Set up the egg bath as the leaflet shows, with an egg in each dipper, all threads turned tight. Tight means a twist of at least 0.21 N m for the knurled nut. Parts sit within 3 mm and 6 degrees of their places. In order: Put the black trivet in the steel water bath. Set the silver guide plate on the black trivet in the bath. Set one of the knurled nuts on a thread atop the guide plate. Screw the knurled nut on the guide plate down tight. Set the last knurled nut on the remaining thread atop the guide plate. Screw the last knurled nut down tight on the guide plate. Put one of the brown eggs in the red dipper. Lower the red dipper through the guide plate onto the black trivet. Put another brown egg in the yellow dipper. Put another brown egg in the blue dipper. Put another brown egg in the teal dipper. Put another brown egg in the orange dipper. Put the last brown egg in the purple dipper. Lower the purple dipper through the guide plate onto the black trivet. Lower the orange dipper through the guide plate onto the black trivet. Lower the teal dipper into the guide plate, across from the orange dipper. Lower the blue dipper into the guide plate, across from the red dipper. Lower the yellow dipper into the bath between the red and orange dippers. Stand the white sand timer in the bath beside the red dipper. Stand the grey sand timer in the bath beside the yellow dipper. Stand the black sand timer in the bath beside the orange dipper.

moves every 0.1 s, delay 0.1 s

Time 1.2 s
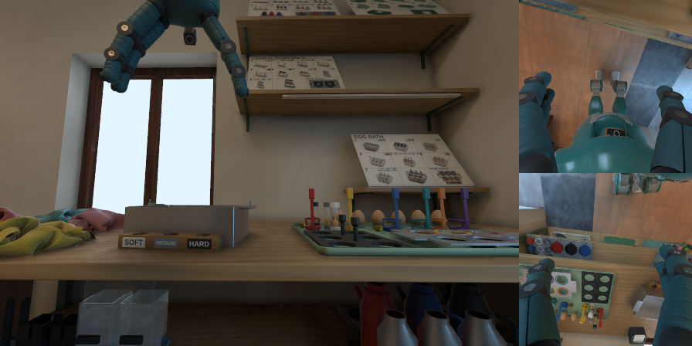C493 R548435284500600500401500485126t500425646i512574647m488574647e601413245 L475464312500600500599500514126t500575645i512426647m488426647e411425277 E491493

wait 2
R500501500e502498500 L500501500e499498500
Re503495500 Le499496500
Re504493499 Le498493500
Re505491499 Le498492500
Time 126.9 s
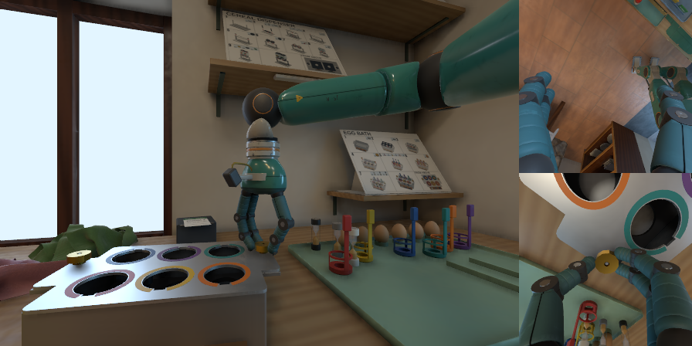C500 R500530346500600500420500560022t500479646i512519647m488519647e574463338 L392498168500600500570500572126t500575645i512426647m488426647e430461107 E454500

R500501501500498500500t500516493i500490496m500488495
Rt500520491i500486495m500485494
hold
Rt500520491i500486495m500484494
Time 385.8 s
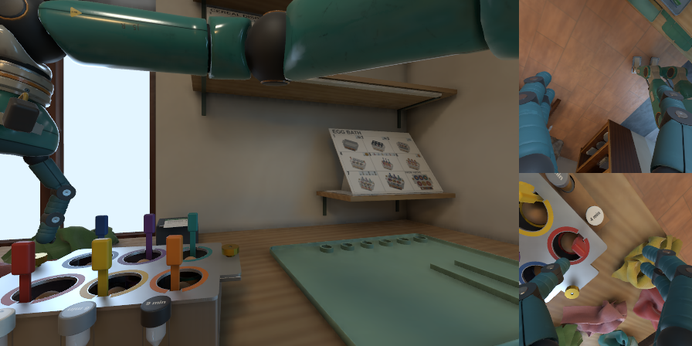C500 R427514304492598485452482414090t500446645i512553647m488553647e505455329 L392497167500600500570500572126t500575645i512426647m488426647e431460107 E454500

R500479500
R504468499501500500500
R510463497502500499500t500497501i500503500m500502500
R523464490503500498500
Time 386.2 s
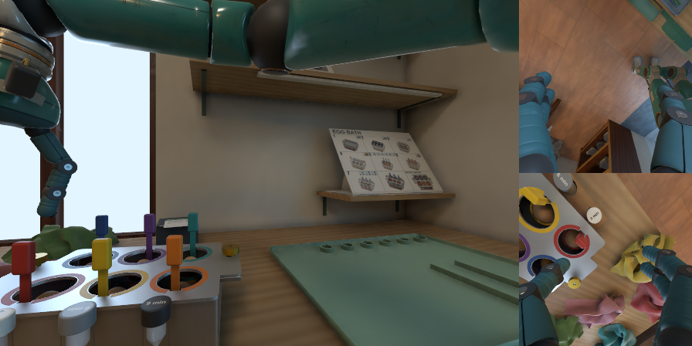C500 R428504304492599485452483414090t500446645i512553647m488553647e506451329 L392496167500600500570500572126t500575645i512426647m488426647e431460107 E454500

R537470483504501497500m500502500
R546476480505501497500i500501500
R548478479506501496500
R547480479505501496500
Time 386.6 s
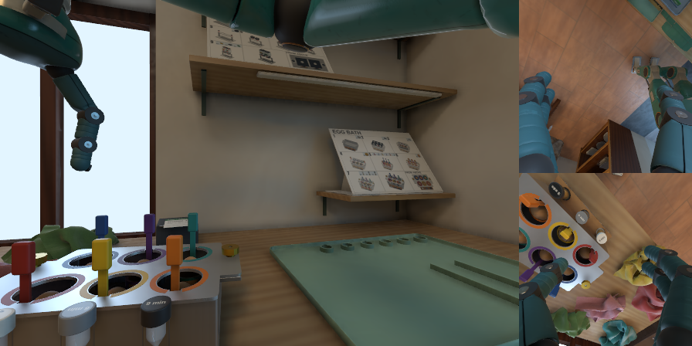C500 R444491297495600492450491414095t500443646i512555647m488555647e515441330 L392497168500600500570500572126t500575645i512426647m488426647e431460107 E454500

R543482480505500496500
R534486485504500497500
R524490489502500497500
R512495495501500498500
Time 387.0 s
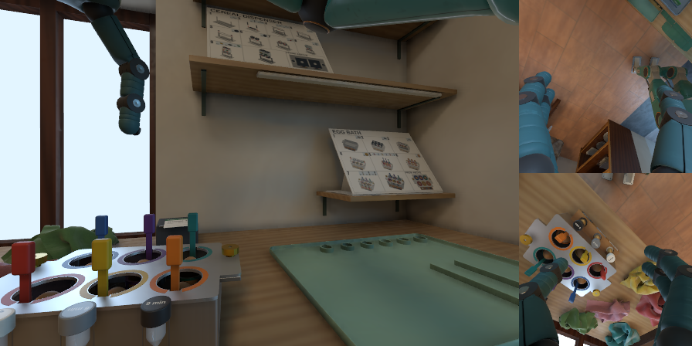C500 R461484290499600500450499414095t500443646i512555647m488555647e524434330 L392497167500600500570500572126t500575645i512426647m488426647e431460107 E454500

hold
hold
hold
hold
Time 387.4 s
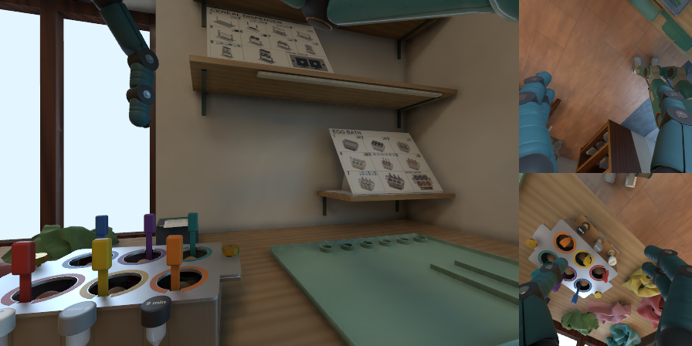C500 R463484289500600500450500414095t500443646i512555647m488555647e525433330 L392497167500600500570500572126t500575645i512426647m488426647e431460107 E454500

hold
hold
hold
hold
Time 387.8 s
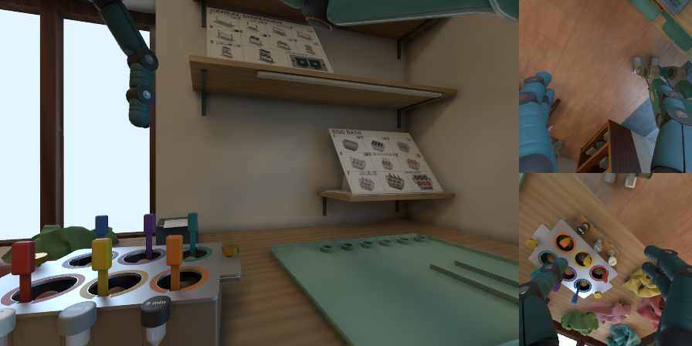C500 R463484289500600500450500414095t500443646i512555647m488555647e525433330 L392497167500600500570500572126t500575645i512426647m488426647e431460107 E454500

hold
hold
hold
hold
